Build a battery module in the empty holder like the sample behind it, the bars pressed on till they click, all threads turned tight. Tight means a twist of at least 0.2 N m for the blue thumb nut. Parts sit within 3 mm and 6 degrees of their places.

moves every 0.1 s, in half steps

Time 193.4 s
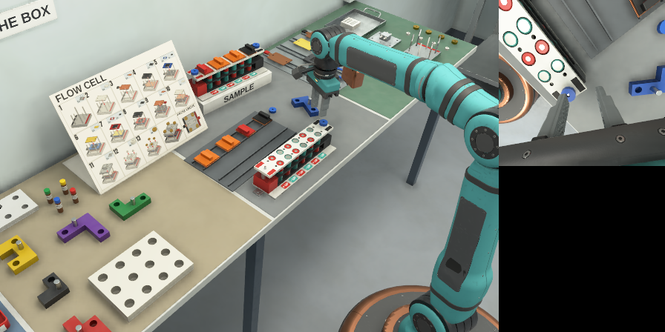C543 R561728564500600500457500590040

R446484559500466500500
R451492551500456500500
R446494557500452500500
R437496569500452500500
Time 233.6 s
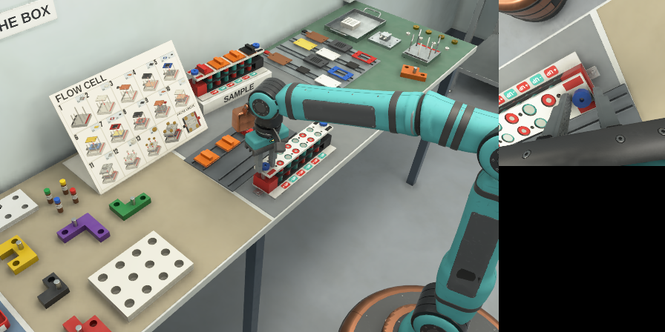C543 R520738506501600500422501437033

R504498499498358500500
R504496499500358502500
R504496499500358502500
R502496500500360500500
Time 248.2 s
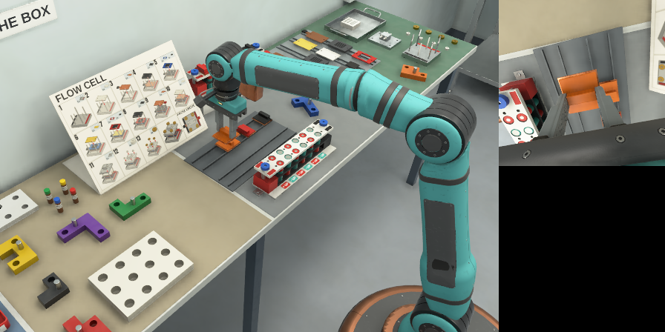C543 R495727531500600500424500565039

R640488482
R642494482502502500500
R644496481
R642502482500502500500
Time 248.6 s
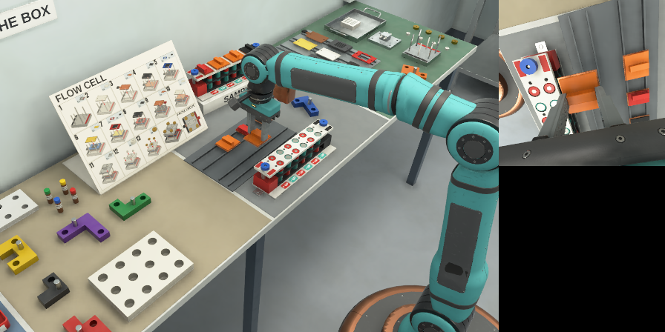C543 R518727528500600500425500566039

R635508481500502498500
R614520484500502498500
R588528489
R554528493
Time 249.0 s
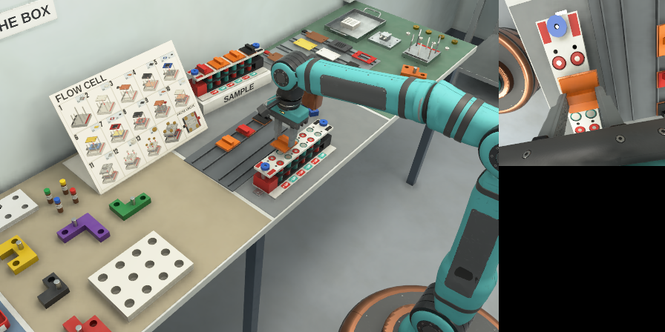C543 R535730526500600500426500567039

R528522495
R512512497
hold
hold
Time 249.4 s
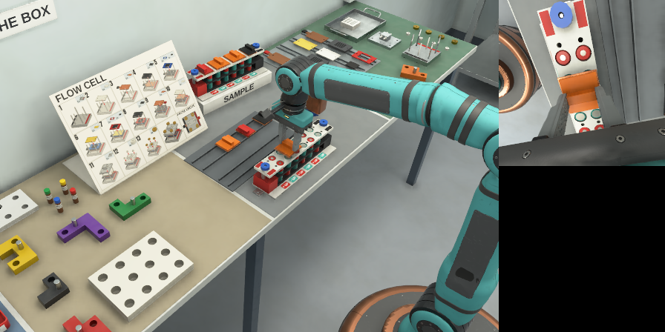C543 R537733526501600500426501567039

hold
R502502500
R501506498
R501512498
R501512498
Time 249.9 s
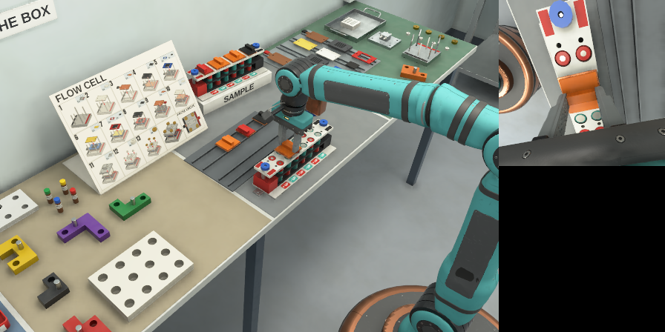C543 R537734525501600500426501567039

R502510500
R502506500
R502508500
R501512498
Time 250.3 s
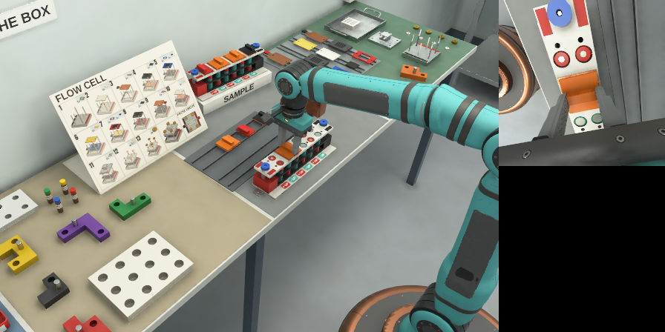C543 R537736526500600500426500567039

R502518500
R502522500
R502524500
hold
hold
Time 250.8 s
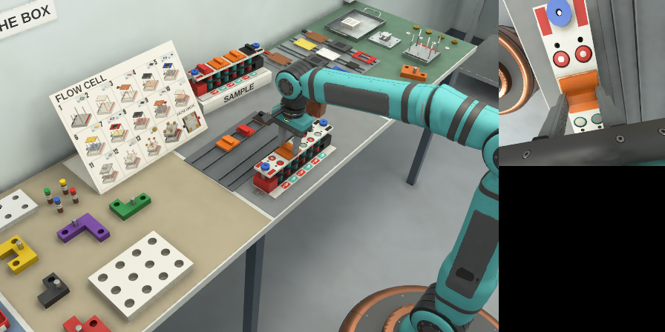C543 R537736526500600500426500567039

R501508498
R501494498
R501492498
hold
hold
hold
R501496498500500500500
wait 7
R502498500500500500513
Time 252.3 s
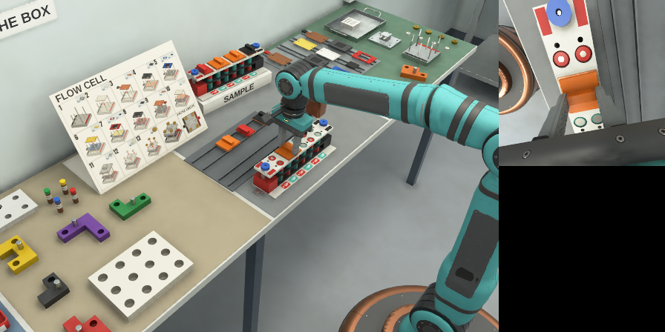C543 R537736526500600500426500567041

hold
R502498500
hold
R501492498
R501466498
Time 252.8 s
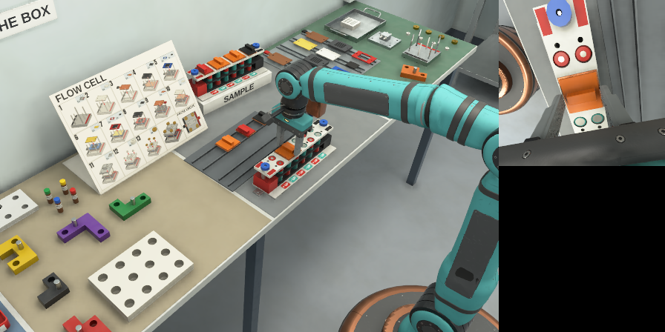C543 R537736526500600500426500567052

R494444501
R464442519
R431456540
R403476557
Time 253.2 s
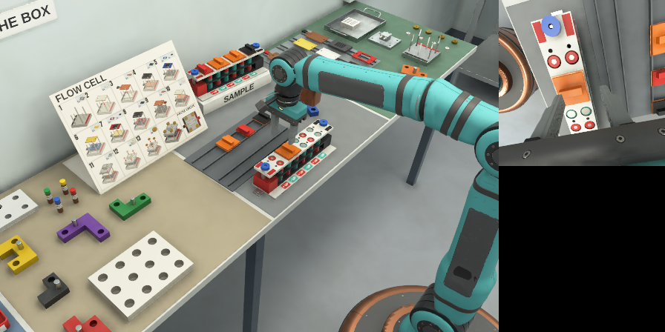C543 R531728529500600500426500567052

R390488564500498500500
R386494565
R386498565
R386502565
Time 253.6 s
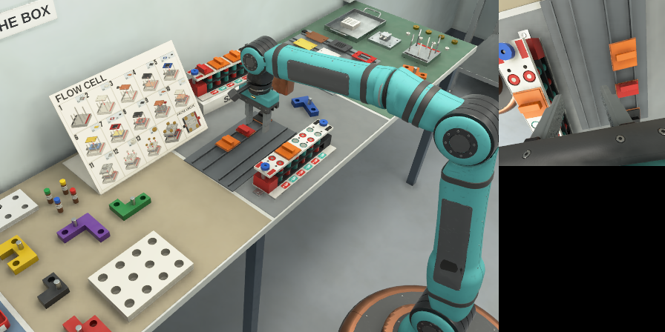C543 R512727540501600500425501566052

R388510565500498502500
R395528561
R410544553
R441558535
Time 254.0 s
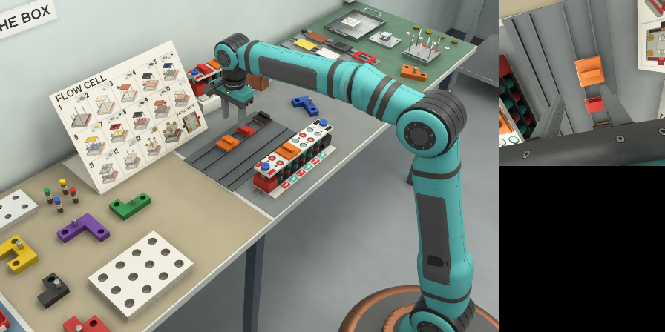C543 R495732550500600500424500566052

R469560518
R491546506
R500528500
hold
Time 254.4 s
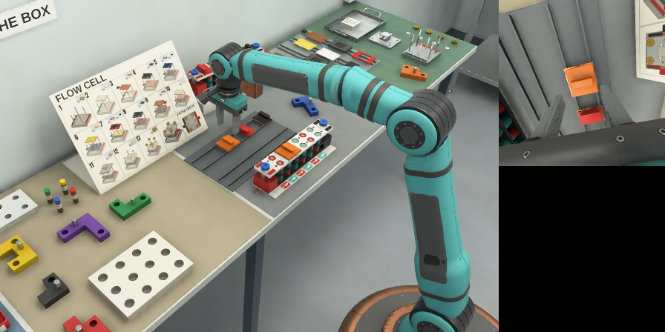C543 R493739552500600500424500566052

R502504500500500500500
hold
hold
hold
R504502499
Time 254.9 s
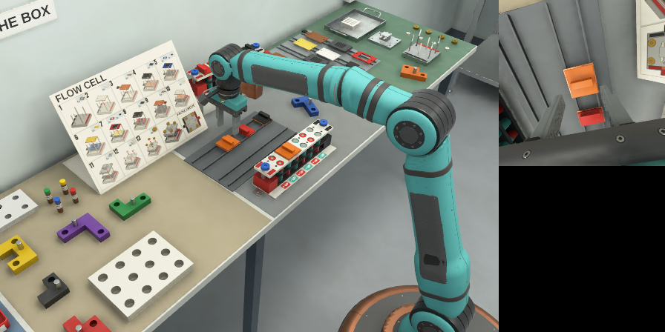C543 R493740552500600500424500566052

R504524499
R502550500500498500500
R502566500
R502564500
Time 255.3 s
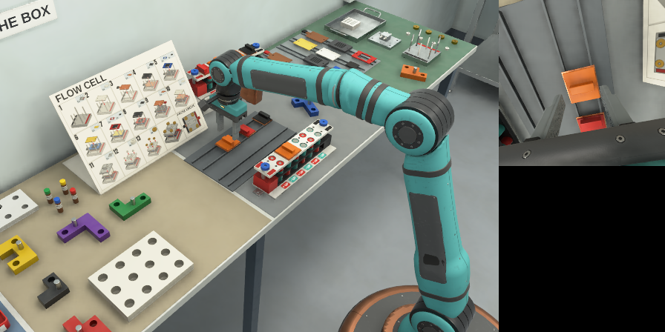C543 R493746552500600500424500565052

R504544499
hold
hold
hold
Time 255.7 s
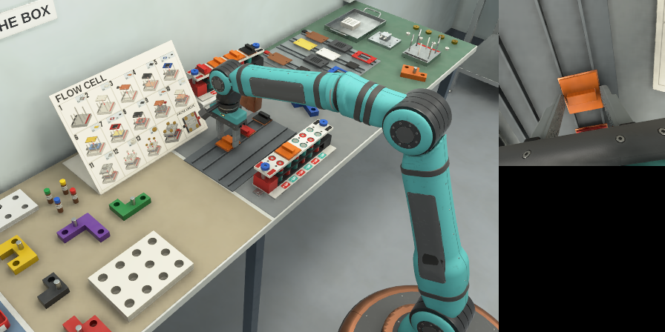C543 R493752552500600500424500565052

R502498500
hold
hold
R502496500500500500477
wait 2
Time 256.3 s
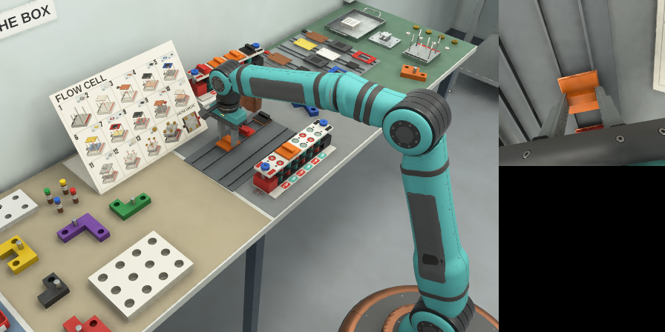C543 R493753552500600500424500565039

hold
R502492500
R502476500
R504452499
R510418498
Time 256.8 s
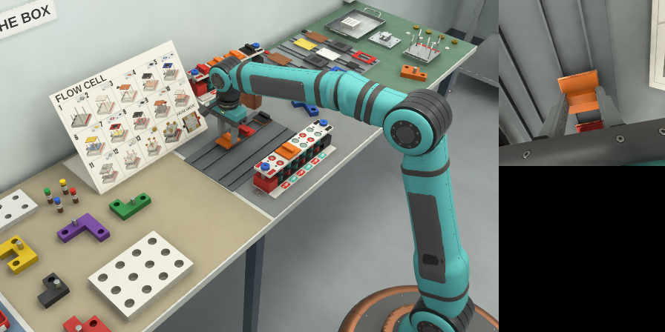C543 R493749552500600500424500565039

R519392495
R543384489
R568392485
R596418479
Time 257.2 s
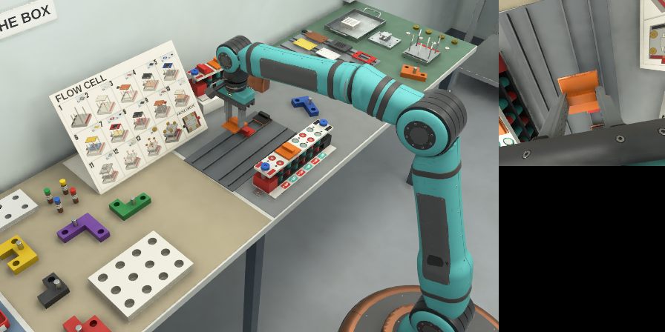C543 R500731550500600500424500565039

R617448475500502500500
R629474472
R635488471500504500500
R637494470
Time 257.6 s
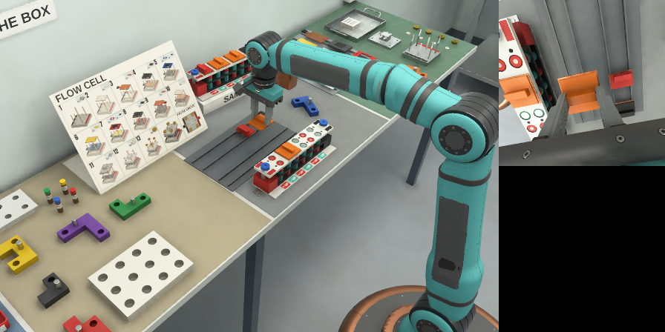C543 R520727546500600500425500566039

R636498468
R634502469500502500500
R629510470
R607522476
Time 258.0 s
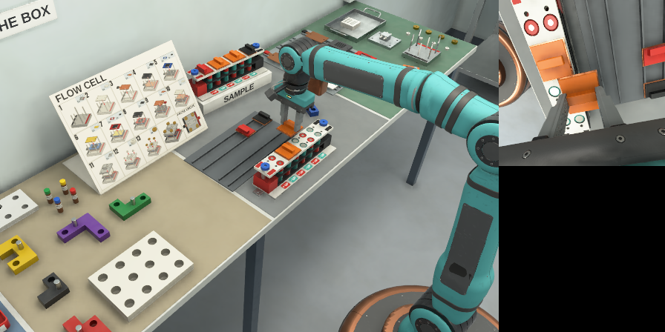C543 R539728541499600500425500567039

R580532482
R547530489
R523522494
R510510498
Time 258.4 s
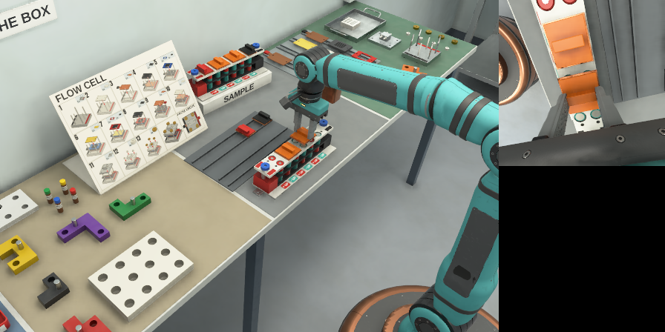C543 R549733539500600500426500567039

R504504499
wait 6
R501498498
hold
hold
R501502498
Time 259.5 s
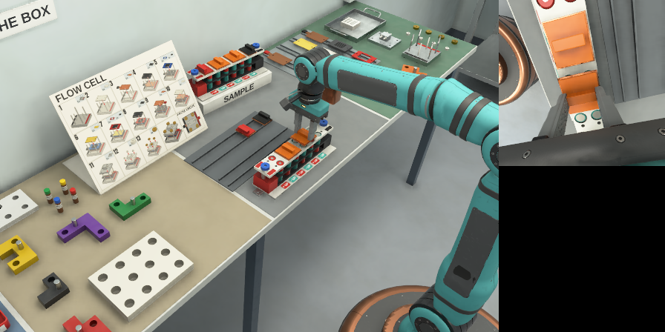C543 R549734539500600500426500567039

R500506498
R500510498
R502512500
R502510500
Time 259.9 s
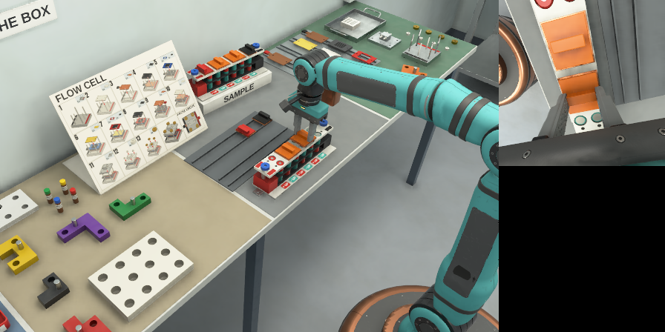C543 R549735539500600500426500567039

R502506500
R501508498
R501512498
R501518498
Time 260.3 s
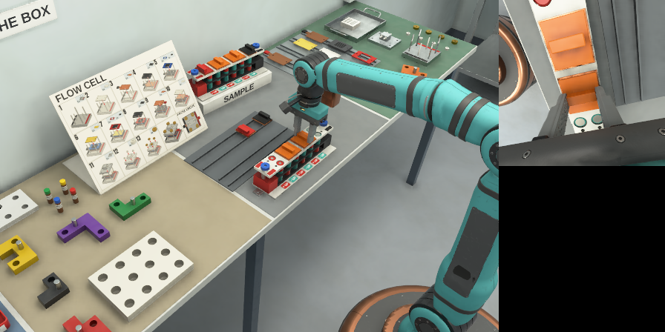C543 R549736539500600500426500567039

R501524498
R501524498
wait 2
R501508498
R501496498
R501492498
hold
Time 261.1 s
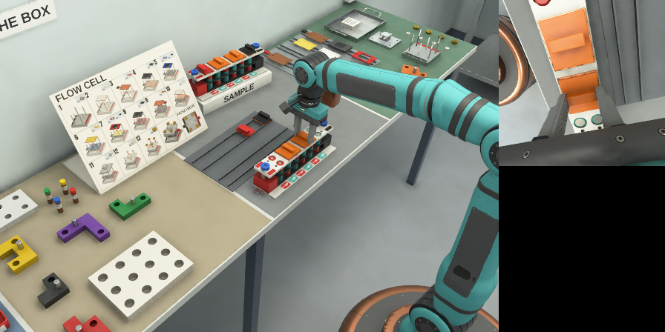C543 R549736539500600500426500567039

hold
hold
R501496498
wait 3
R501496498500500500513
hold
hold
